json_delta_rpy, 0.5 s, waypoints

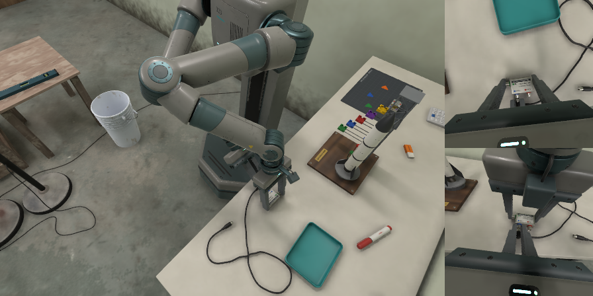R 323 447 825, -8 79 -61, 100 9 -1, 12. L 328 505 817, -2 25 -97, 100 9 0, 72. Camera 681 664 1612, -35 -45 -82, -79 61 0

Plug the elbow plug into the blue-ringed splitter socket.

{"right": {"position": {"x": -0.8, "y": 11.0, "z": 0.8}, "grip": 0.00}, "left": {"position": {"x": -0.5, "y": -5.1, "z": -1.1}, "rotation": {"roll": 0.1, "pitch": -0.1, "yaw": 0.1}, "grip": 0.48}}
